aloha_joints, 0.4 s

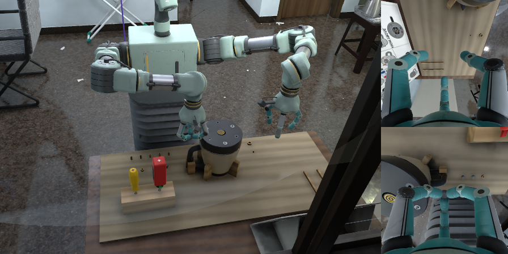R joints 109 4 -98 100 -102 97 3, 406 67 209, 0 -1 -100, -49 -87 1, 10, tips 0 -14 132, 11 7 132, -11 6 132. L joints 129 58 -118 98 -107 113 -151, 465 379 276, 0 0 -100, -86 -52 0, 72, tips 0 44 146, 38 -22 147, -38 -22 146. Torso joints 303. Base. Camera 1312 -103 1046, -75 14 -65, 16 99 3
[2.246, 1.017, -2.066, 1.705, -1.875, 1.978, -2.639, 0.51, 0.000, 0.044, 0.146, 0.038, -0.022, 0.147, -0.038, -0.022, 0.146, 1.908, 0.062, -1.710, 1.739, -1.775, 1.694, 0.057, 0.07, 0.000, -0.014, 0.132, 0.011, 0.007, 0.132, -0.011, 0.006, 0.132, 0.303, 0.000, 0.000, 0.000]

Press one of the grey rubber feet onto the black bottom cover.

[2.246, 1.015, -2.065, 1.706, -1.875, 1.978, -2.637, 0.51, 0.000, 0.044, 0.146, 0.038, -0.022, 0.147, -0.038, -0.022, 0.146, 1.944, -0.113, -1.698, 1.474, -1.727, 1.744, -0.053, 0.00, 0.000, -0.007, 0.127, 0.001, 0.001, 0.124, -0.001, 0.001, 0.125, 0.303, 0.000, 0.000, 0.000]
